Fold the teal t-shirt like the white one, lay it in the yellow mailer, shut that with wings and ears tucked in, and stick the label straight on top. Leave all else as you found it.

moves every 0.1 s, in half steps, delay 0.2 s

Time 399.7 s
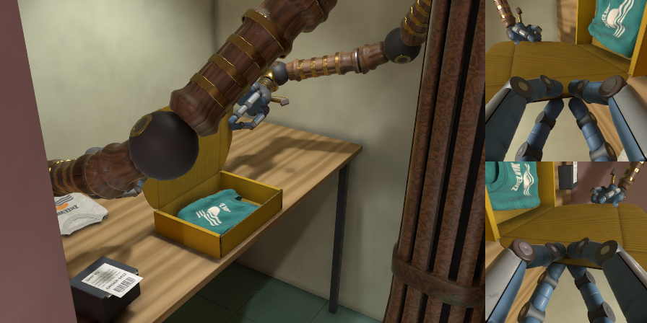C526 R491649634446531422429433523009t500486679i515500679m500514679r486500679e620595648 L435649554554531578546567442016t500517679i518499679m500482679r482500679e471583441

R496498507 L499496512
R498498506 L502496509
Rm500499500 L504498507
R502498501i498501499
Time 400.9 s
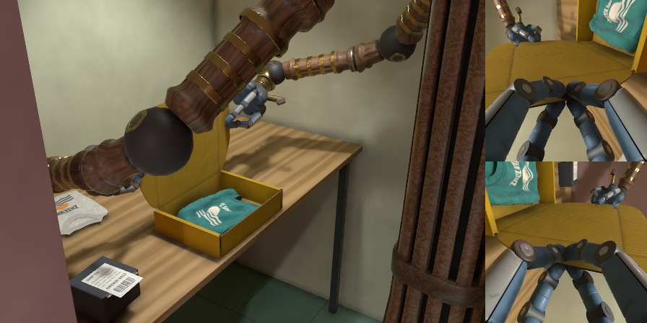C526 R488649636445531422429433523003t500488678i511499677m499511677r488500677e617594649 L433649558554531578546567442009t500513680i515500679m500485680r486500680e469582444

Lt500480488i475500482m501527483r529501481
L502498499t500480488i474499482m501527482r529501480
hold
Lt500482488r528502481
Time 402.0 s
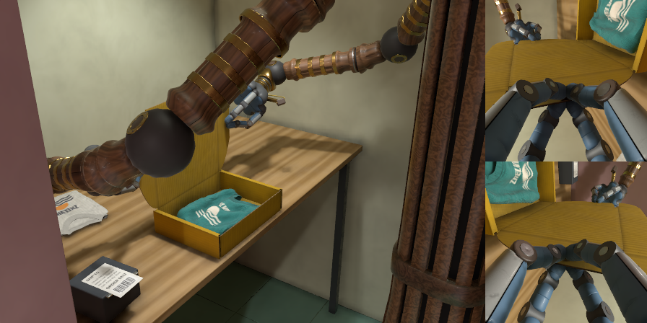C526 R488649636442531425431432525003t500488677i511500677m499511677r488500677e620595648 L433649558551531580548567444003t500511678i511500677m499488678r488499678e471583442

R499498504500524500500 L499498504502476501500e535514472
R497498503500528500500 L497498503502474501500
R498500501500528500500 L499498504500472500500
R500498500500528500500t499517489i476504484r526495482 L499498504500470500500i476498483r528504480
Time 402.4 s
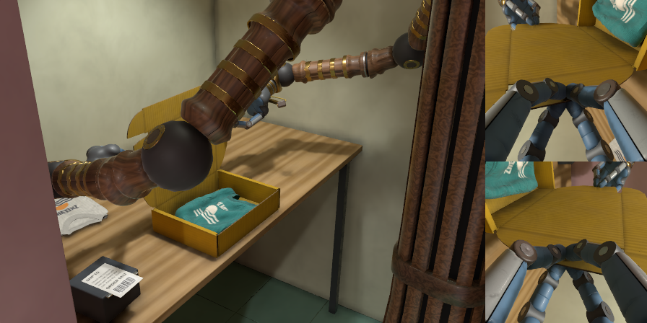C526 R487649637432531434435433535003t500489677i511499677m499511677r488500677e626598645 L432649559539531587555568451003t500511678i511500677m499488678r488499678e477585436

R500498500500526500500e535520470 L501498502500474500500
R500498500499522502500 L503496503500480500500
R502498499499516502500 L506496502500484500500
R503498497500510500500t499517489i476506484m503474482r527495481 L506498500502488501500
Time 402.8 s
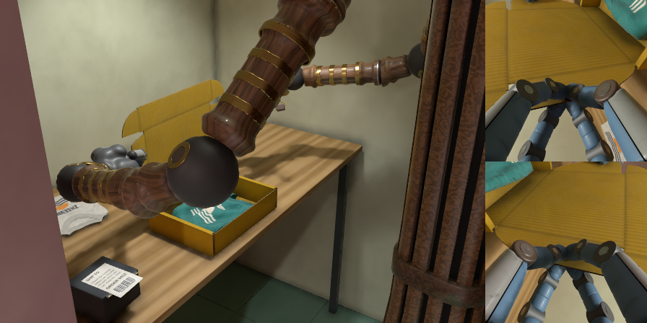C526 R485649638419531450444432548003t500489677i511499677m499511678r488501677e637604636 L431649560520531593565567464003t500510678i511501677m499488678r488499678e489589429

R505498495500506500500 L508498500i476496483m503526482r528506480
R506498493 L510498501
R507498491t499517489r526494481 L512498501
R507498489 L513498499
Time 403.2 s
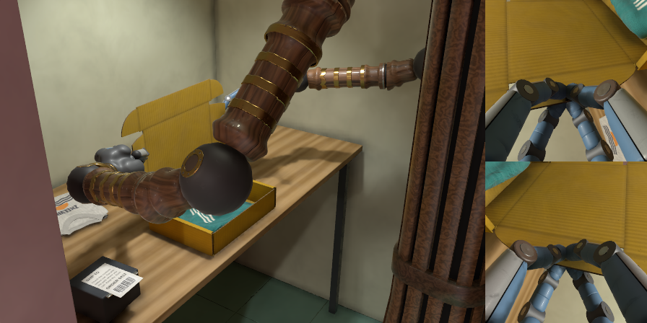C526 R486649637417531454446432551003t500489677i511499677m499511678r488501677e640606634 L432649560515530594566567467003t500510678i511501677m499488678r488499678e492591427

R506498487 L514496502e498496493
R504500487 L515496504e497496495
R504500487t499516489i477507485r526493481 L515498504500500500500e501500498
R502498484 L515498504e502502501
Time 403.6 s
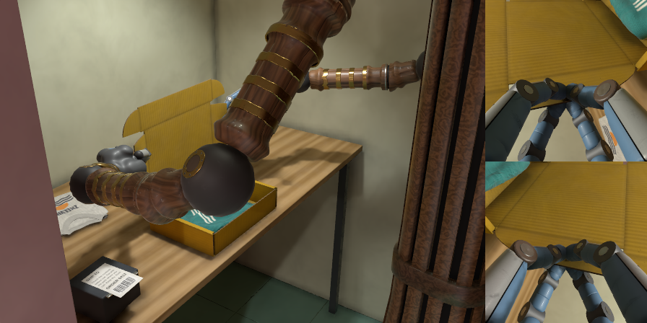C526 R487649636417531454447432551003t500489677i511499677m499511678r488501677e642607632 L433649560515531594566568468003t500510678i511500677m499488678r488499678e493590425

Le501502504
hold
L510498509t499483489i477495484m504526482r528507480
Rt499516489i478507485m504474482
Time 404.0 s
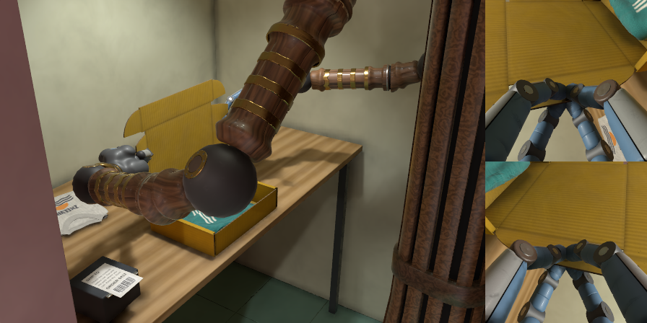C526 R487649635417531455447432551003t500489677i511500677m499511678r488500677e642607632 L434649559514531594566568468003t500510678i511500677m499488678r488499678e494590425

Rt499516489r527492481
R500498485t499516489i478508485 L512498508
R501498482t499516490 L516498509
R501498480t499516490 L518498509
R501500480t499516490 L520498512t499483489i477495484r528508480
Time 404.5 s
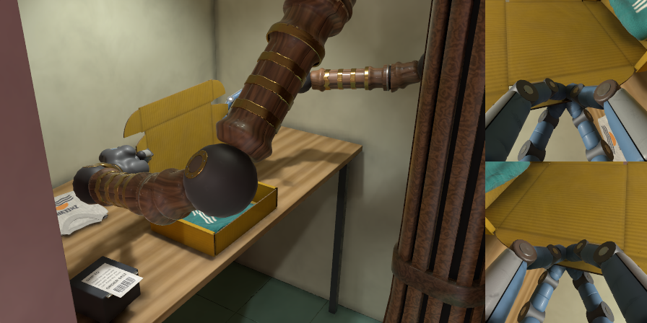C526 R488649635416531455447432551003t500489677i511500677m499511677r488500677e643607631 L434649559514531594566568468003t500510678i511500677m499488678r488499678e494590424

R500500477t498516490 L522498512
R499500475t498517490m505475483e495500503 L523498513500502500500
R497498474t498517489 L523498513
R497498474t498517489 L521498514
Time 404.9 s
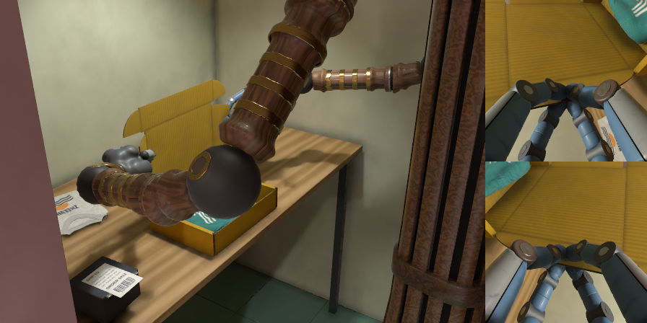C526 R488649633416531455447432551003t500488677i510500677m498511677r488500677e644607631 L436649559513531594567567468003t500511678i510500677m498488677r488500678e495590423

R497500474t498517489m506475483 L522498517t499482489i477494484m506526482
R495500474i475500483m502474482r525500483 L522498518t500481488i476500483m502526482r528500480
L522498518
hold
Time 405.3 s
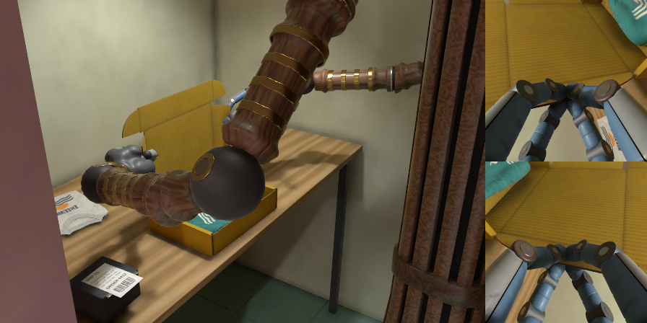C526 R489649632416531456448432552003t500488678i510500677m498511677r488500677e645607630 L437649559512532594567568469004t500511678i510500677m497488677r488499678e497590422

L517498515
hold
hold
hold
hold
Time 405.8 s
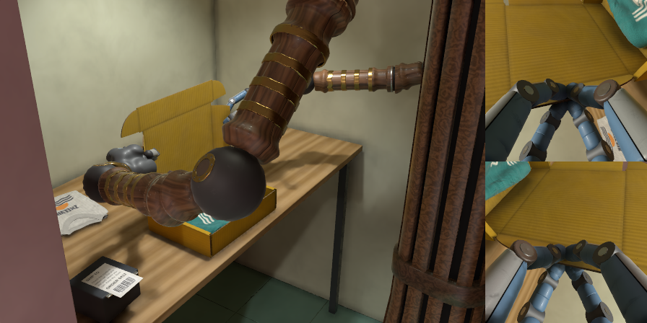C526 R489649632416531456448432552003t500488678i510499677m497511677r488500677e645607630 L438649559512532594567568469004t500511678i510500677m495488677r487499679e497590422

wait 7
R495500480498500499500t500514491i480501487m503478486r522500486 Lt500484490i481500487m505522486r525501484
R495500480498504499500t500512493i483501489m503482489r518500489 Lt500487492i484500490m505519489r522501487
R495500480499504502500t500510494i485501491m503484490r516500490 Lt500488493i486500491m505516490r519501488
R495500482499504502500t500509495i487501492m503486492r514500492 Lt500489494i488500493m505515492r518501490
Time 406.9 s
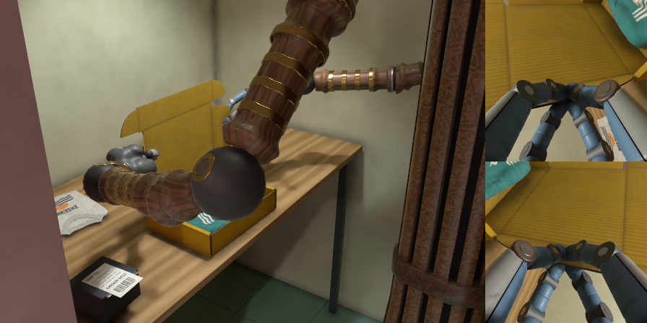C526 R489649631415532458449433553003t500488678i510499677m497511677r488500677e647607629 L438649560512532594567568469004t500511678i510500677m495488677r487499679e497590422

R495500482498504499500t500508495i488501493m503487492r513500492 Lt500490494i489500493m505513492r517501490
R495500482498506499500i489500493m504488493r512500493 L515500514t500491495i490500494m505513493r516501491
R495500482499504502500t500507496i490500494 L514500516m505512493r515501492
R495500482499502502500m504489494r511499494 L516500517i491500494m505512494
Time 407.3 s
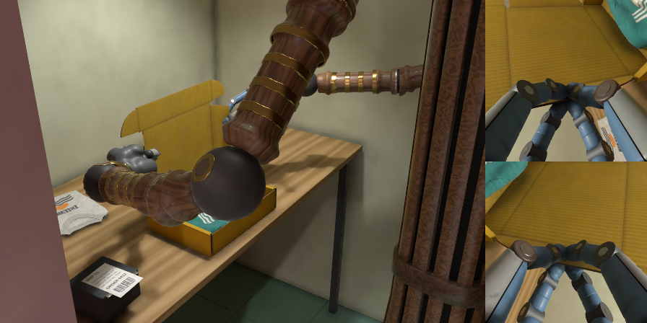C526 R488649631413532463452433556004t500488678i510499677m496512677r487500677e648608628 L438649560512532594567568468005t500512679i510500677m495487678r487499679e497590422

R493500479t500507496 L518500517t500491495m505511494r514501492
R491500479i491501494 L520500518t500492495
R491502479t500507496 L519500520i491500495
R491502479 L519500520
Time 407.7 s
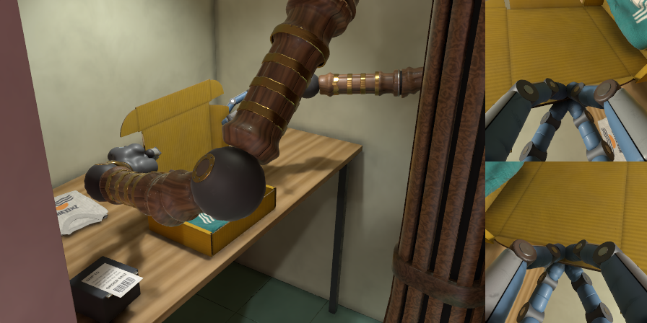C526 R488649630411531466454432558005t500487678i510499677m495512677r486500678e649609626 L439649560512532594567568469006t500512679i511500677m494487678r486498679e497590423

R492502477
L518502517
R493502479
hold
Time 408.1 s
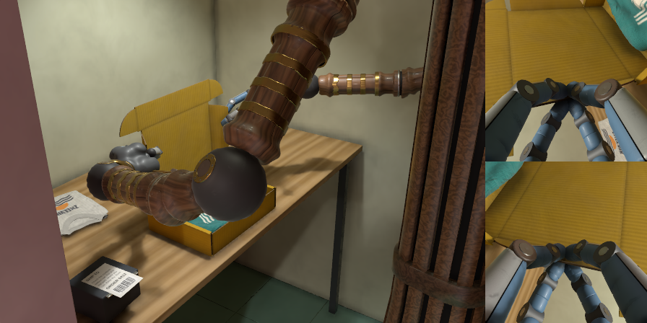C526 R487649629411531467455432558006t500487678i510499677m494513678r485501678e649609625 L439649561512532594567568469007t500513679i511501677m493487677r485499679e497590423

hold
R495504480498492499500t500507496i492501495m504489494r512499494 L517504515t500491495i492499495m504511495r515501492
R497504481498490499500t500504497i496501497m504493496r508499496 L519504514t500494497i496499497m504507497r511501495
R497504481500490500500t500499499i502501500m504499499r502499499 L520504512t500500499i502499500m504501500r503501498
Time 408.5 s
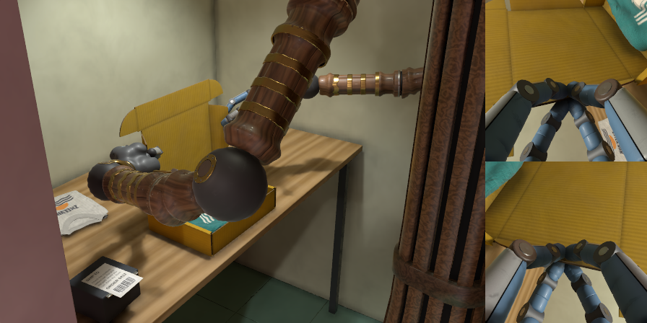C526 R488649629411531466455432558007t500487678i510499677m494513678r485501678e649609625 L440649561512531594567568469007t500513679i511501677m493487678r485499680e497590422

R499506481500490500500t500496501i507501502m504504501r498499501 L518506511t500503500i505499502m504498501r500502499
R500506484498490499500t500493501i509501502m504506501r496499500 L518506511t500507500i509499502m505494501r496502499
R502504486498490499500i506500502m505505501r497498500 L516504509t500504500i506500502m509496501r500501499
R503502488500490500500t500494501i507500501m506507501r494498500 L513502504t500507499i508500500m508492500r495501499
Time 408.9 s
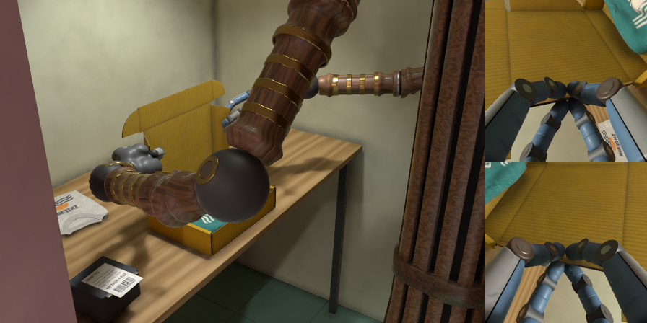C526 R488650628412531463452432556012t500484678i514500678m493516678r483501679e649609626 L441649561513531594567568469012t500516679i514500678m492485678r483499680e498591422

R507502491499490502500t500498500i503500500m504503500 L513502499t500502499i503500500m503497500r497501499
R507502491499490502500t500496500i506500500m502505500r492499500 L515502500t500505500i506500500m500494500r492501500
R505502491500494500500 L514502502r493502500e496498501
R503502490500496500500r495499500 L511500505r493502500e490492499
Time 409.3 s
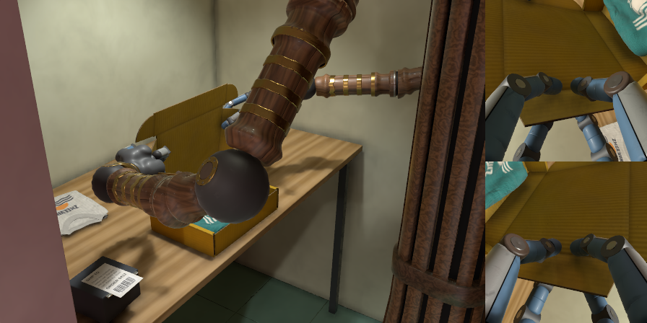C526 R488650625415530456449432553025t500478679i521500679m500522679r476500679e646609626 L444651562514531594566567468024t500522678i521500679m501478679r478499678e499592423

R500500492500496500500 L511498507e486490498
R500500492500496500500 L509498507e484490498
R500500492r501499500 L509500505r500501501e486490498
R500498492 L511498505r502501501e489494501
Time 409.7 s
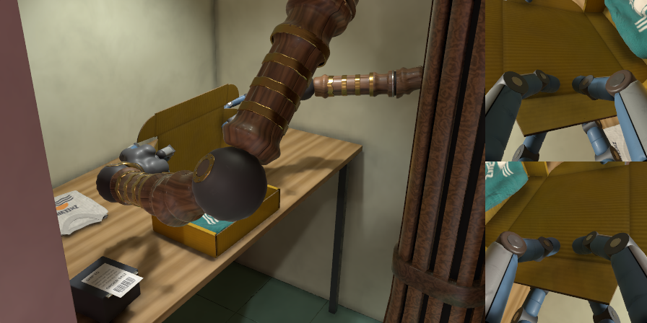C526 R488651623417531454447433551030t500475679i525500679m500525679r471500679e645609627 L445651563515531594566567467030t500525679i525500679m500475679r471500678e496590422

R500498492r502499500 L511498505
R502498494r503499499 L507498504r504500500
R501498496r503499499 L505498504r504500499
Rr504499499
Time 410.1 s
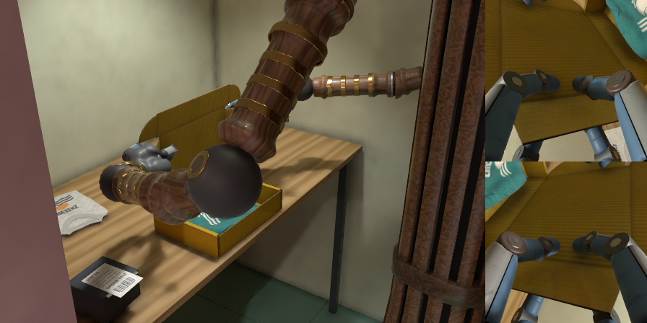C526 R487651622417531454447433551030t500475679i525500679m500525679r472500679e645609627 L447651564515531594566567467030t500525679i525500679m500475679r472501680e495589422

L504498501r503500499
Rr503500500
hold
hold
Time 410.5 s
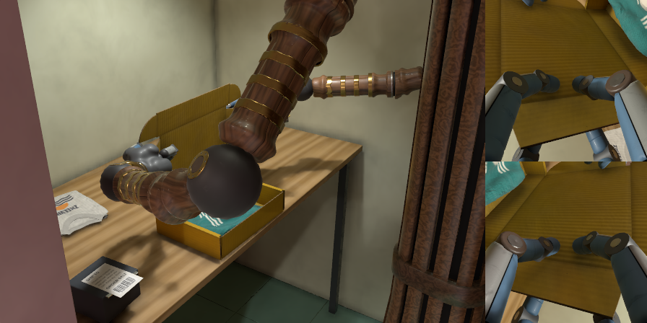C526 R487651621417531454447433551030t500475679i525500679m500525679r476499679e645609627 L447651565515531594566567467030t500525679i525500679m500475679r475500679e495589422

R503498505500502500500 L497498503
R501498513r501501500 L488496505500502500500
R497498520500504500500r500501500 L479496507500504500500
R494498523e489494511 L475498508500504500500r499500500
R487498523r499500500e481494516 L474498512
